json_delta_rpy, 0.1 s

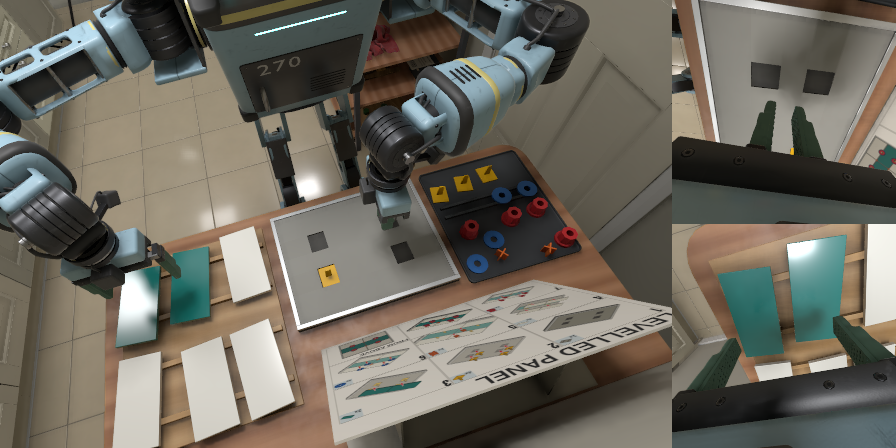R 464 -402 107, 2 0 -100, 2 100 0, 110. L 475 48 86, 1 -1 -100, 99 -11 2, 20. Base. Camera 811 -108 701, -50 9 -86, 30 95 -7

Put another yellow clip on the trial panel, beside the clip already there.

{"left": {"position": {"x": -8.7, "y": 22.8, "z": -3.4}, "rotation": {"roll": 0.1, "pitch": 0.0, "yaw": -1.1}}}
